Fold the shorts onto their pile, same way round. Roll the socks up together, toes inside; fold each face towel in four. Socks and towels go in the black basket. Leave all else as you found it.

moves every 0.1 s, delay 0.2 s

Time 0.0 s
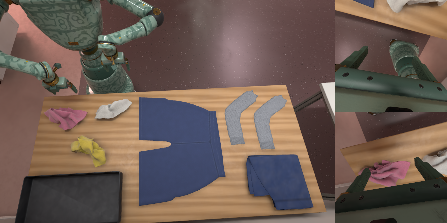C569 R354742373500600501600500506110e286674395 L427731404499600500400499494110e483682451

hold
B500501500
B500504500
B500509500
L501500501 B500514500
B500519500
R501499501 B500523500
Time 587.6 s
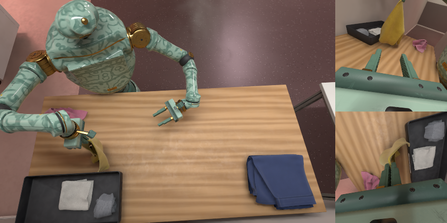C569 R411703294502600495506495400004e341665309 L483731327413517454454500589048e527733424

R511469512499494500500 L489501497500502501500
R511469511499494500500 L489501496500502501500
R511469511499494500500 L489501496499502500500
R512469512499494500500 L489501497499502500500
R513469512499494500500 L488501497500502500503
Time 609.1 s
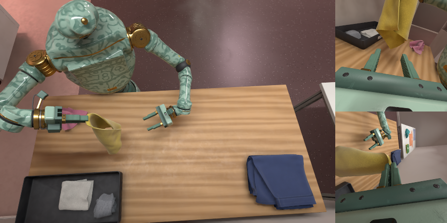C569 R427665306587547515546412508003e320680312 L470733322409514461461500592051e522738415

R501499500500515500500
R500498500500514500500
R500499499501514500500
R500499499501515499500
R501499500500515499500
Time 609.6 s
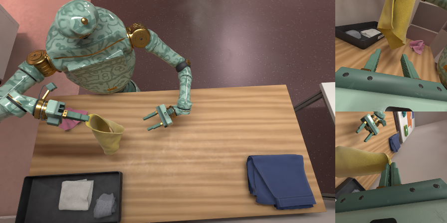C569 R427665306588547491547412496003e317676314 L470733322409514461461500592051e522738415

R501499500500515500500
R501499500500515500500
R501499500500514500500
R501500500501514500500
R501500500501515500500
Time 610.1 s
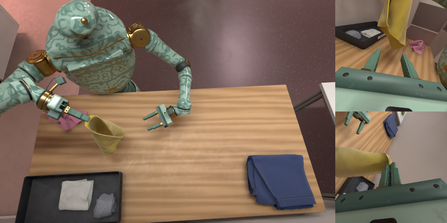C569 R428665305582546468543411483003e318671315 L470733322409514461461500592051e522738415

R501499500500515500500
R501499501500515500500
R501499500500514500500
R501499500500511500500
R500500501500508500500
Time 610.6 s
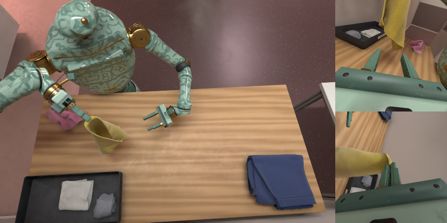C569 R428665305571547447537412472003e324662315 L470733322409514461461500592051e522738415

hold
hold
R500499500
hold
hold
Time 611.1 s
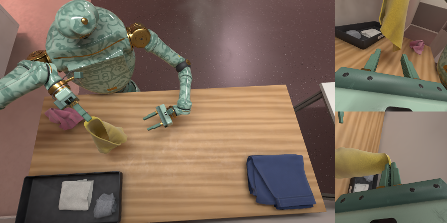C569 R429665305564547439534412468003e327658315 L470733322409514461461500592051e522738415

hold
hold
hold
hold
hold
